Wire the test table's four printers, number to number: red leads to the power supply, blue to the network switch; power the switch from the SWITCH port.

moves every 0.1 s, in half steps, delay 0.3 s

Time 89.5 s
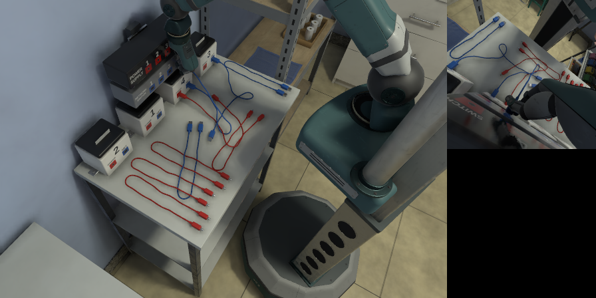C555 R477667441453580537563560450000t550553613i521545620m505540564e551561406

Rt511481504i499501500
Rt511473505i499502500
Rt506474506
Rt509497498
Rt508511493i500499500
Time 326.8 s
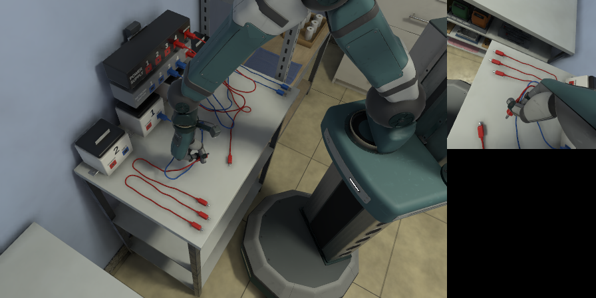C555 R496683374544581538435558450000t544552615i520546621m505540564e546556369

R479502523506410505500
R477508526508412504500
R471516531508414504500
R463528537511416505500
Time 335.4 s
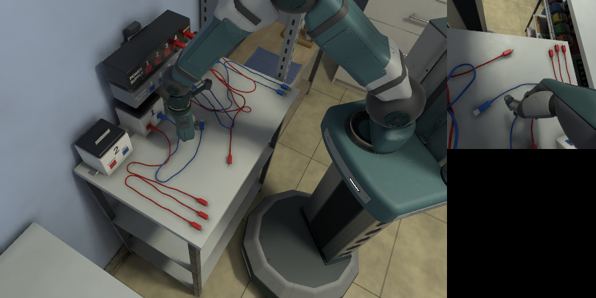C555 R486693403491580560510560421000t552553614i520545620m505540564e539565381

R505516511500506500500
R502508506
hold
hold
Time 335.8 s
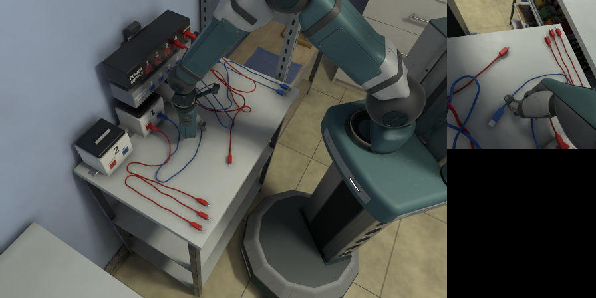C555 R490698408505580560493560420000t552553614i520545620m505540564e538568385

hold
hold
Rt504501498
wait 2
Rt503500499
Rt503500499
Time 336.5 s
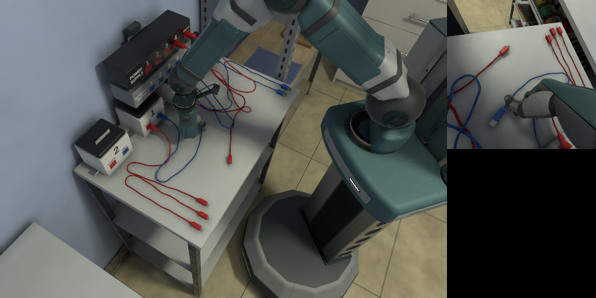C555 R490698408505580560493560420000t552553614i520545620m505540564e537569386

Rt503500499
hold
hold
R501504509t499501500
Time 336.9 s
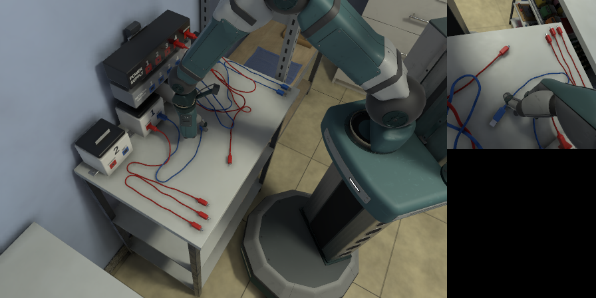C555 R490698408505580560493560420000t558553612i520545620m505540564e537569386

R501510519500498500500
R504518532500494500500
R504524536500494500500
R503528528500496500500
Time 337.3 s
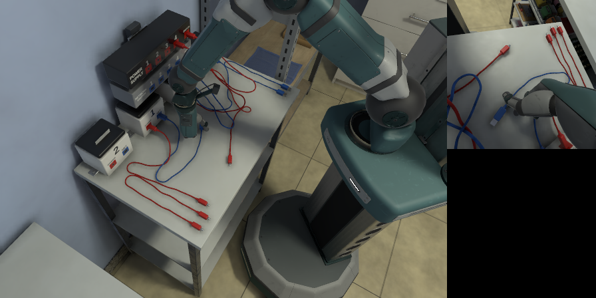C555 R490699409505580560493560420000t559554611i520545620m505540564e537569386

R501526514
R501518504
R501510502
hold
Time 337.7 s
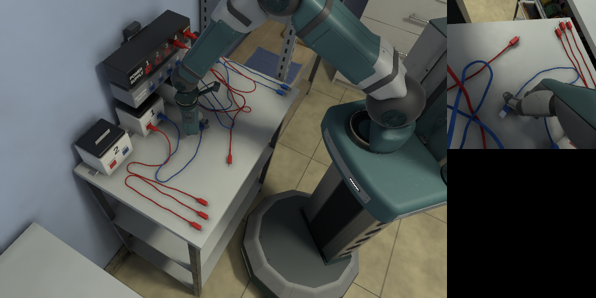C555 R491704415503580560496560420000t558554611i520545620m505540564e536573390

hold
hold
Rt483507501
hold
Rt484506501
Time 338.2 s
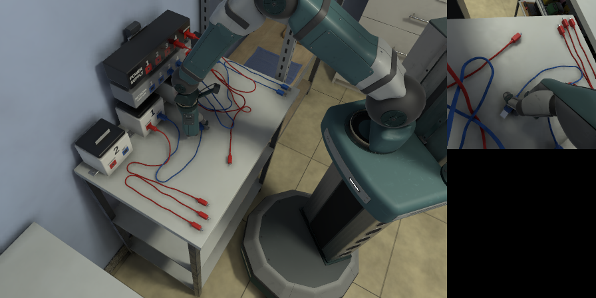C555 R491706416503580560496560420000t558554611i520545620m505540564e535575391

Rt484505501i500499499
hold
Rt484503502i501498499
Rt486502503i501497499
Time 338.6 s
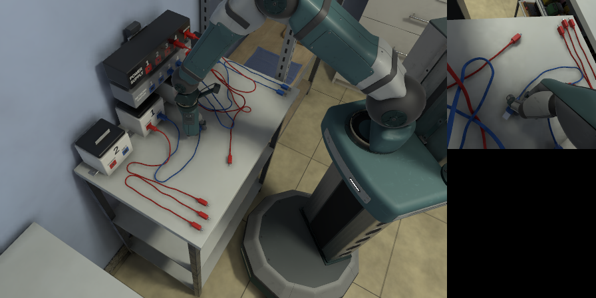C555 R491706416503580560496560420000t549556613i520546620m505540564e535575391

Rt487500503
Rt487499504i500498499
hold
hold
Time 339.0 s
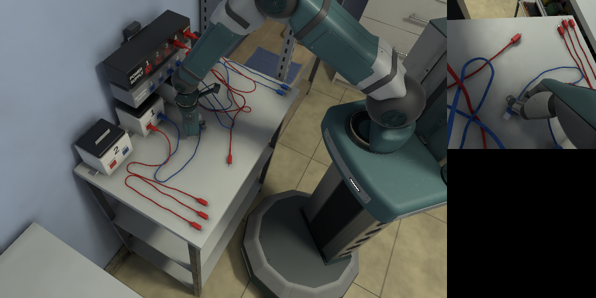C555 R491706416503580560496560420000t549555613i521546620m505540564e535575391

R500494500
R500484497500498500500
R503472490500496500500
R504460482500492500500
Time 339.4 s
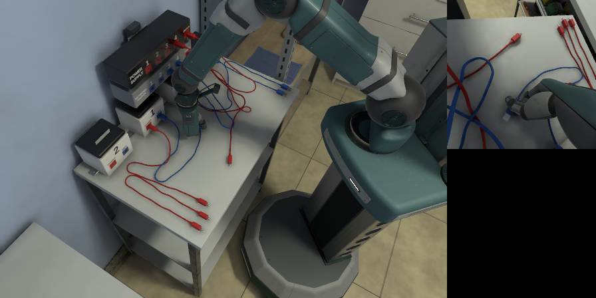C555 R491706416503580560496560420000t549553614i520545619m505540564e535575391

R501450474500484500500
R500446473500480500500
R499458478500484500500
R499476488500492500500
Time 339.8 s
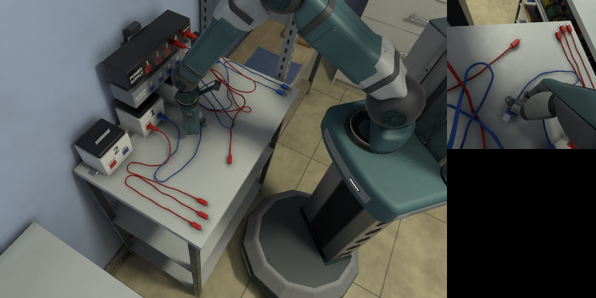C555 R491700414501580560498560420000t549553614i520545619m505540564e537570389

R500492497499496498500
R500498500
hold
hold
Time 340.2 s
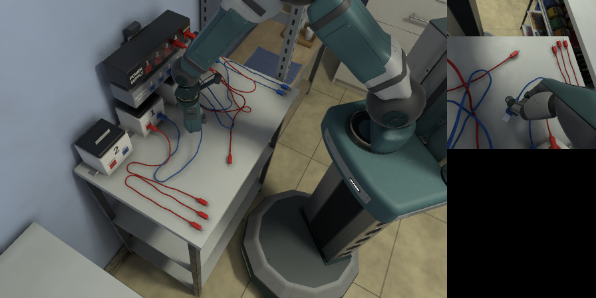C555 R491692410494580560507560421000t549553614i520545619m505540564e541564385

R498488494500492500500
R498474487500478500500
R497450475500460500500
R494430468500444500500
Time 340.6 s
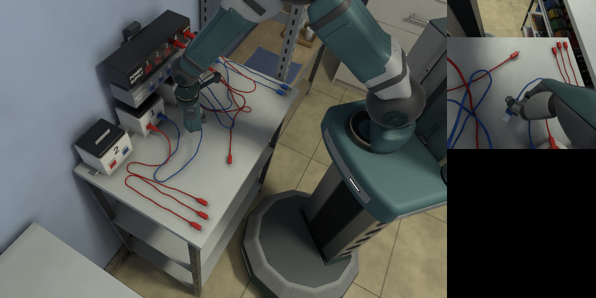C555 R491692409494580560508560421000t549553614i520545619m505540564e541564385

R488418469500436500500
R481420477499434498500
R469426491499438498500
R460436502499446498500
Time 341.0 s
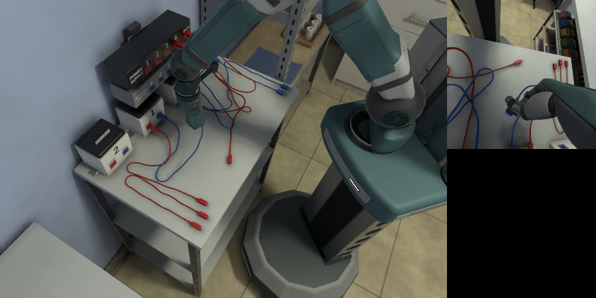C555 R489680404475580555532560427000t549553614i520545619m505540564e546558381

R449460515500462500500
R443486524500478500500
R442504532500488500500
R446510532
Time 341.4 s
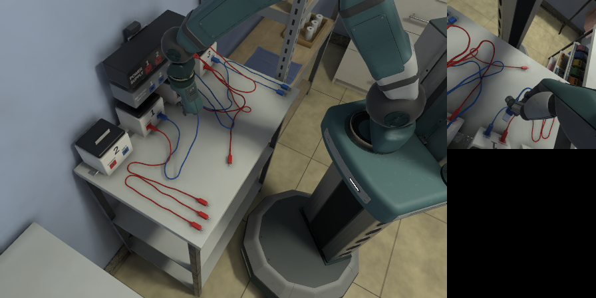C555 R482666402456580540560560447000t549553614i520545619m505540564e553552378

R457508526
R467506519
R479504513
R490502507
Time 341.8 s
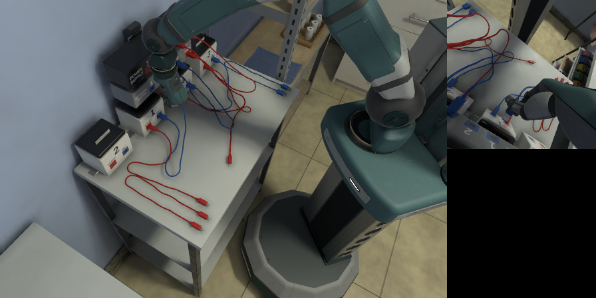C555 R470666407453581536564559451000t549553614i520545619m505540564e547557381

R498500501
hold
hold
hold
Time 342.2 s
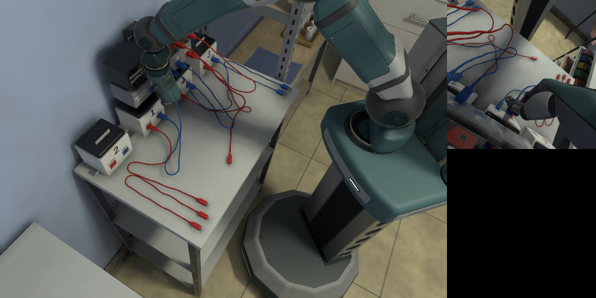C555 R466667410453580537564560451000t549553614i520545619m505540564e543561383

R494500505
R487500509
R487500509
R489498508
R490498507
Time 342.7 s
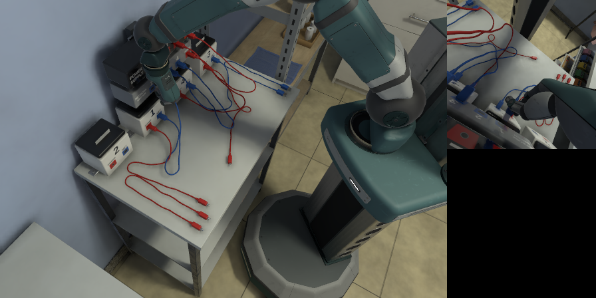C555 R466667410453580537564560451000t549553614i520545619m505540564e543561383

R488500507
R486500508
R484502509
R483504510
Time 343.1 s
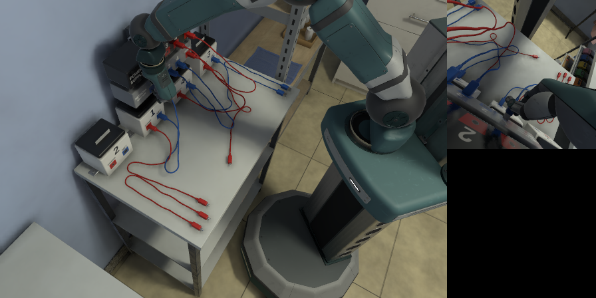C555 R463667412453580537564560451000t549553614i520545620m505540564e541563384

R484504509
R485504511
R484504512
R481506511
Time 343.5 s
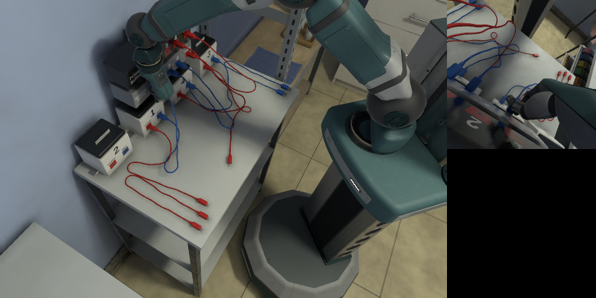C555 R461667412453580537564559451000t549555613i521546620m505540564e540565384

R479508513
R482506513
R484504512
hold
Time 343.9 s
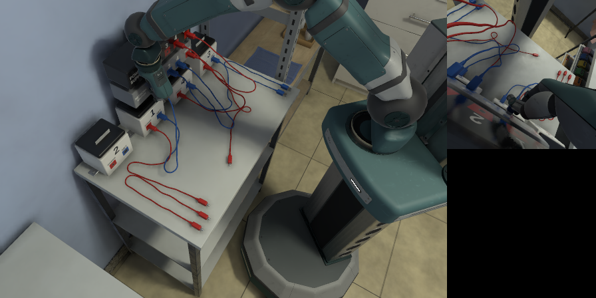C555 R461667413454581537564559451000t549557612i521547620m505540564e539566385

R487506509
R492504506
R498502501
R500502500
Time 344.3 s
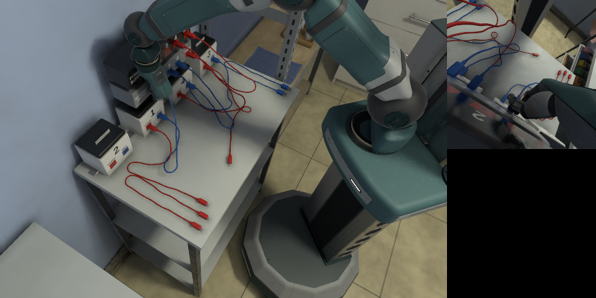C555 R460667413454581537564559450000t549558611i521548621m505540564e539566385

R498500501
hold
R497500502500498500500
hold
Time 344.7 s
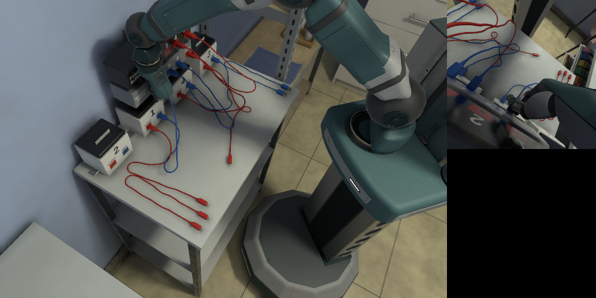C555 R461667413453580537563560451000t549556612i520547620m505540564e540565385

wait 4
Rt494498504i500500501
Rt490497505i500500501
Rt490496505i500500499
Rt489495505i500499499
Rt488493505
Rt487491506
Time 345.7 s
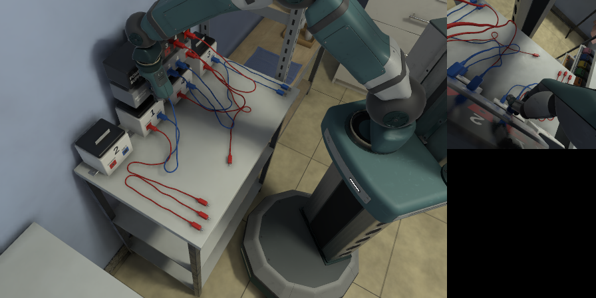C555 R461667413453580537564560451000t549556613i520547620m505540564e540565385

hold
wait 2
R491502504
R486504508500498500500
R483504510
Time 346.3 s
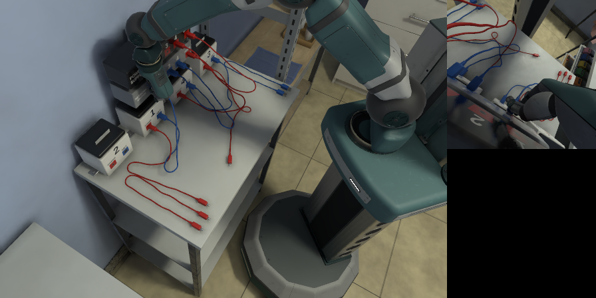C555 R461667413453580537564560451000t548553613i520546620m505540564e540565385

R481506511
R481508511
R483510510
R486506505
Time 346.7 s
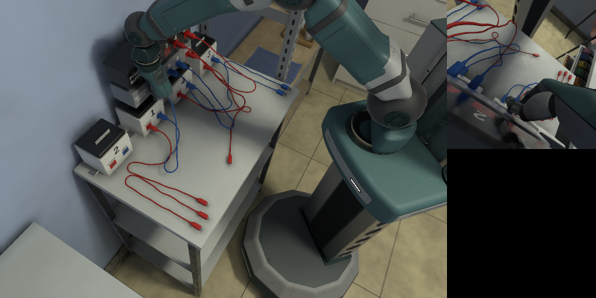C555 R460667413453581537564559451000t548552614i520548621m505540564e539566385

R488504507
hold
R489506505
R496506501
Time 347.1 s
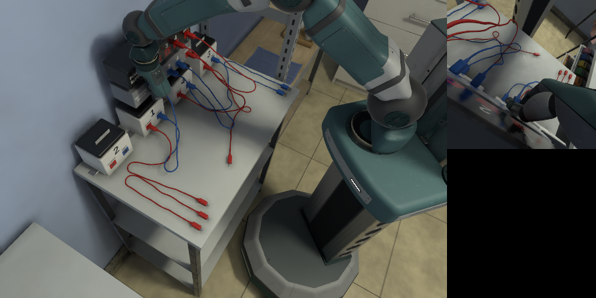C555 R459667414453581537564559451000t547551614i520549621m505540564e538567385

R502504496
R502502496
R500500497
R500500497
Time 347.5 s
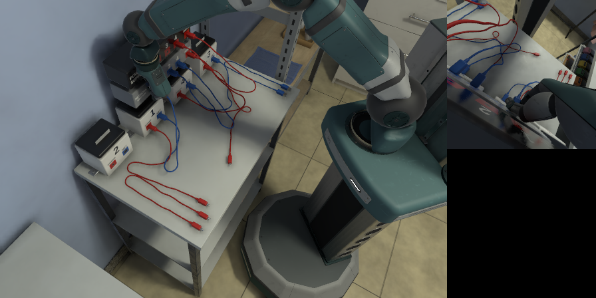C555 R460667414453580537564559451000t547550615i520548621m505540564e539567385

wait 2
Rt498510497i501497498m500500509
Rt498512495i501495497m500501511
Rt498513495i500493496m500502511
Rt498511496i499492495m500502511
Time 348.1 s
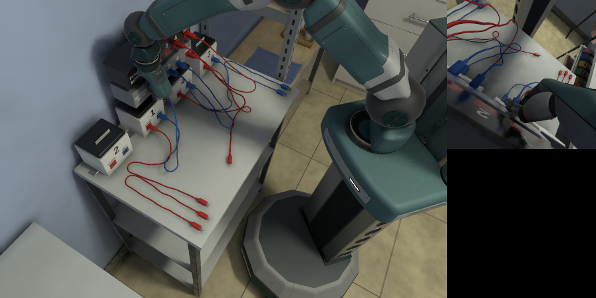C555 R460667414453580536564560451000t547548616i520547621m505540564e539566385

Rt498509497i498492495m500501509
Rt498505498i498493496m500500507
Rt499501499m500499506
Rt500497500i499497499m500499505
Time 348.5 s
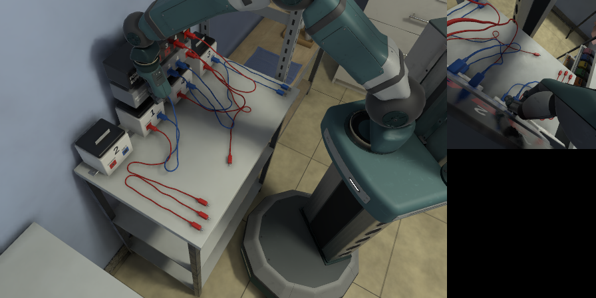C555 R460667413453580536564560452000t552552614i522545619m505541578e539566385

hold
Rt499505498i500506503m500499506
Ri500509504
Rt498506497i499511505m500500506
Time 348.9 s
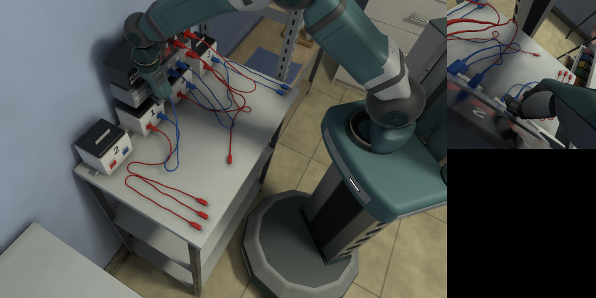C555 R460667413453580536564559452000t553551613i521542618m505541588e539566385

R503500500500498500500t498504497i497509504m500500508
R506492498501496502500t499500498i497503501m500500507
R515482497501492504500t500498499i499495498m500501508
R531482495503494510500t500499500i502493497m500501508
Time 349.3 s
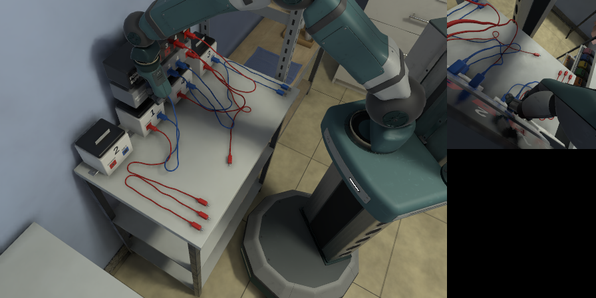C555 R460667413453580536564560452000t552555611i520551622m505540595e539566385

R546488496503496515500t501499502i502494497m500502507
R550500498505500514500t503499502i501493496m500503507
R547510503504500512500t505499502i501495497m499503508
R524516502t505499500i501499500m500503507
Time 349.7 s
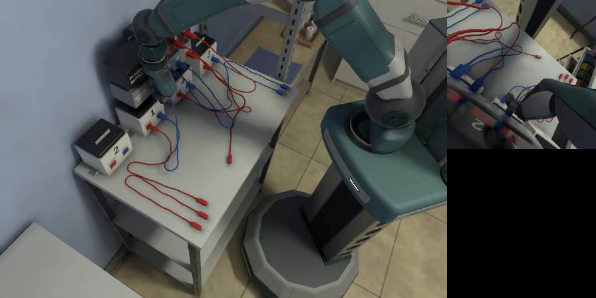C555 R464664412447577535563564455000t552555609i519548621m505541607e543561384

R507514502t505500499i500502502m500503506
R498508501500500500500i500503502m500502503
hold
hold
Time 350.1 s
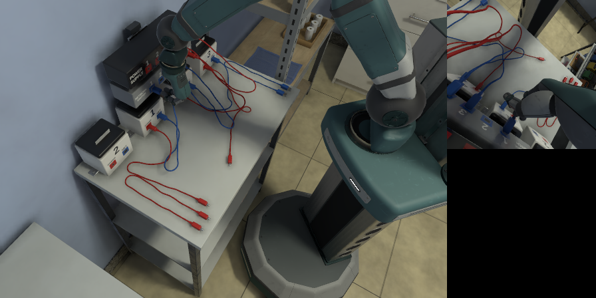C555 R471666413442573537558569457000t557554611i521543618m505545616e550554383

hold
R496504505
R491504509
R485502511
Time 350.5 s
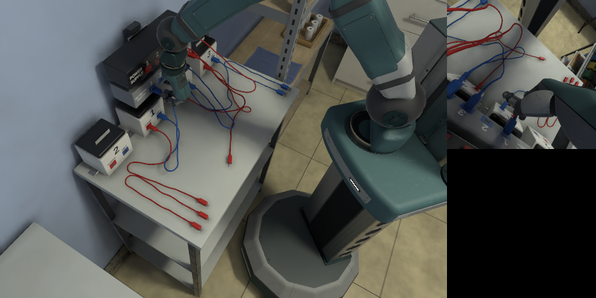C555 R471666413442572537558569457000t560554611i521545620m505546618e550555383

R481500511
R483502510i499500500
R483502510i499500499m499498500
R483502510m500496500
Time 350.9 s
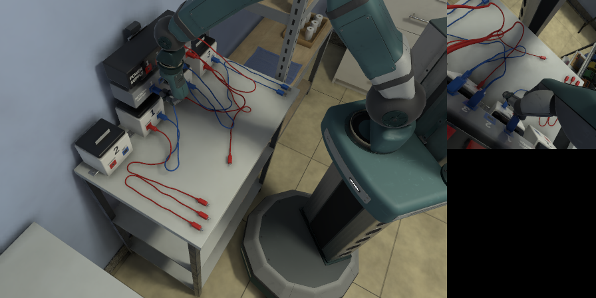C555 R469667414442573537559568457000t560554611i521545620m505547618e549556384

Ri500497498m500494500
R484502509i500496499m501492500
Ri500495499m501490499
Ri500496499m501490498
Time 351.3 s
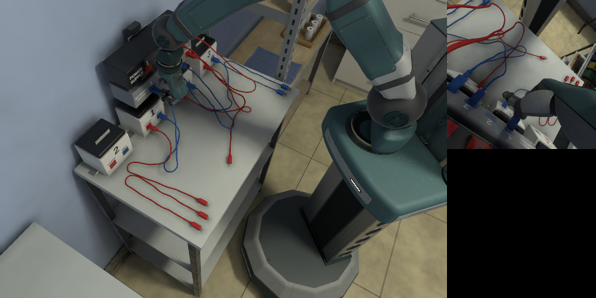C555 R469666414442573536559568457000t560554611i520547620m504548618e548557384

Ri501498500m500491497
Ri501502501m500493496
Ri500503501m500494494
Ri500504501m499496493
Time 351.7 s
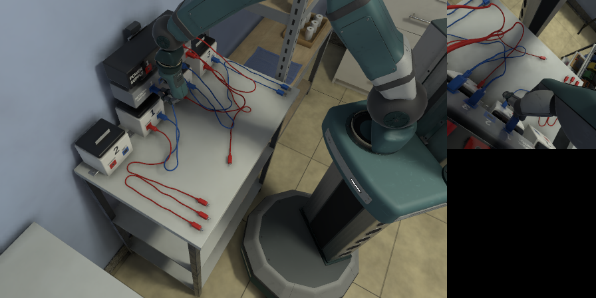C555 R469666414442573536559568457000t560554611i520542619m505545619e548557384

R485502511i499506501
R490500507i499507502m500497495
R498496501i498506503m499500501
R514482492500500500500i499506504m499501503
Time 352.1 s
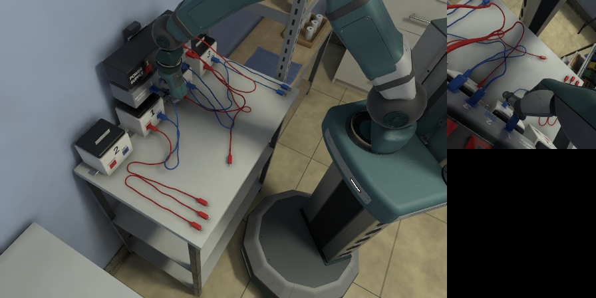C555 R469666414442573537559568457000t560554611i520544619m506545615e548557384

R535466480i500504504
R559456462499498498500i501499501
R577454449499496498500i501495498m500500501
R589460442500492497500i501495497
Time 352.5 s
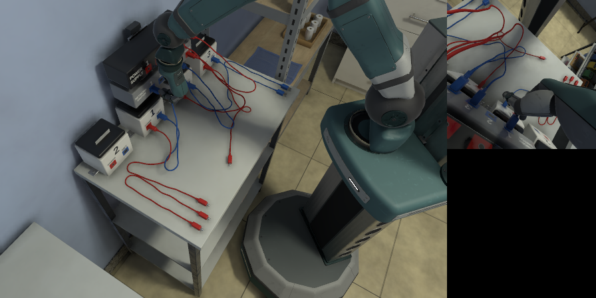C555 R469665414442573537558569457000t560554611i519549621m505545616e550555384

R599466445
R608470458499502498500
R616472475498514501500
R621474496498528504500
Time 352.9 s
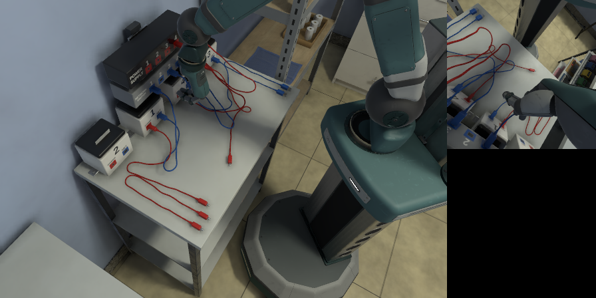C555 R486655404441573534561568459000t560554611i521546620m505546618e564545378

R623478516498542504500
R618486536495556504500
R607496551495568504500
R592508569493580500500
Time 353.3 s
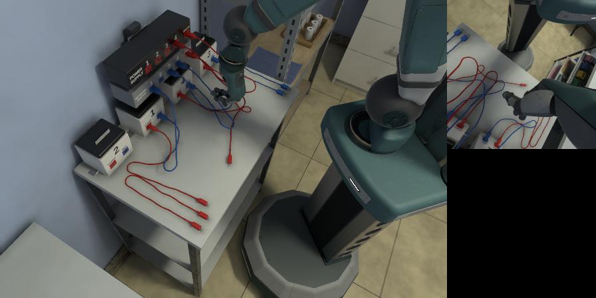C555 R507650400443572539555569453000t560554611i521545620m505546618e585536372

R580520583492588499500
R573528593492594499500
R567534599492598499500
R562540598490602500500
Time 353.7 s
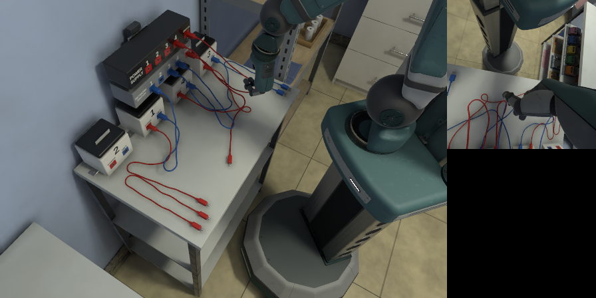C555 R532649412469573561521568430000t560554611i521545620m505546618e599534369

R556546593491604501500
R548554589491606501500
R545558586491606501500
R544560584493606500500
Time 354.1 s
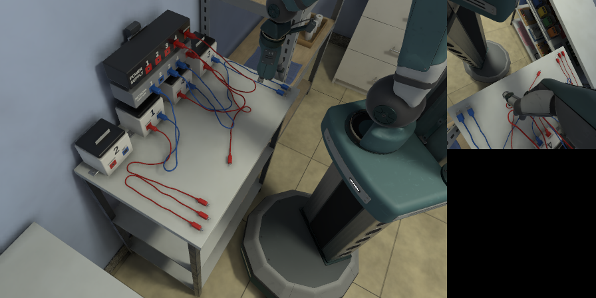C555 R545656429508577564477564426000t560554611i521545620m505546618e592535377

R545562581494608502500
R542566578498608504500
R539570578502608506500
R533572575507606510500
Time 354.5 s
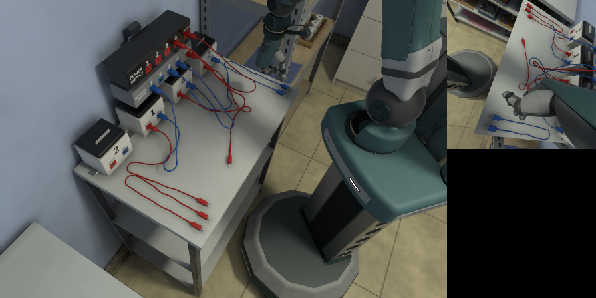C555 R556668448551580532428560464000t560554611i521545620m505546618e583541395

R525574568511598512500
R518572551511578512500
R513564535509554509500
R507550520506528505500
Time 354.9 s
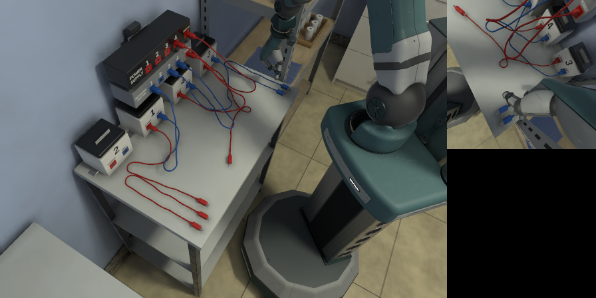C555 R564683461555583491421556525000t560554611i521545620m505546618e581551413

R503538508502512503500
R501522502
R500510500
hold
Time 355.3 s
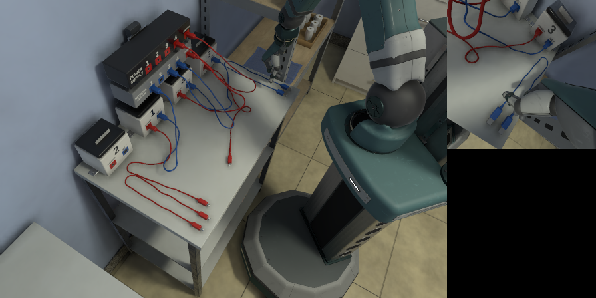C555 R565694467546586478431550552000t560554611i521545620m505546618e581559423

hold
Rt498500501m500498498
Rt499500500m500488488
Rt500500499m500482483
Rt501500499m500484482
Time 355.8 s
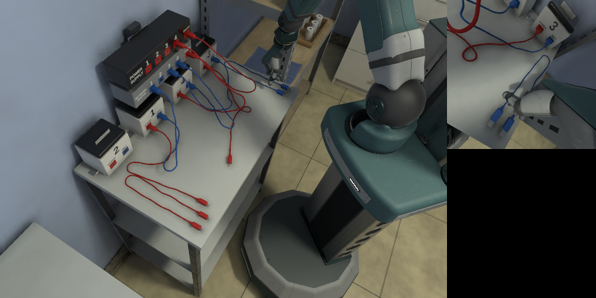C555 R565697467545586477431550553000t560554611i521545620m505546618e581561425

Rm500491486
Rm500497490
Rm500500492
Rm500501492
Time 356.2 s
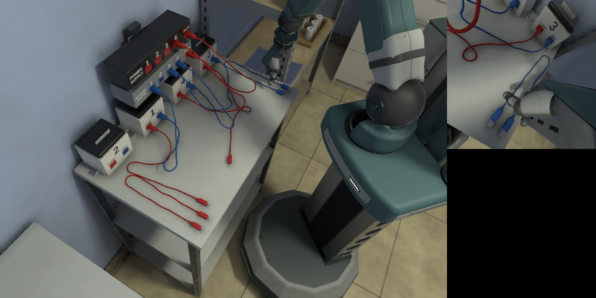C555 R565697467545586477431550553000t559554610i521545620m505529601e581561425

Rm501501492
Rm501502493
Rm500502493
Rm500503493
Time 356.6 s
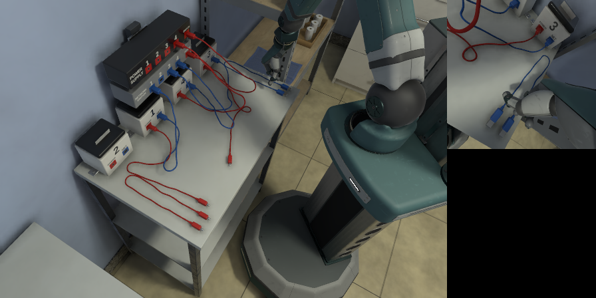C555 R565697467545586477431550553000t560554610i521545620m505526588e581561425

Rm500503493
R502500499t499501500m500502497
R508506494m500502497
R515512489499498498500m500502497
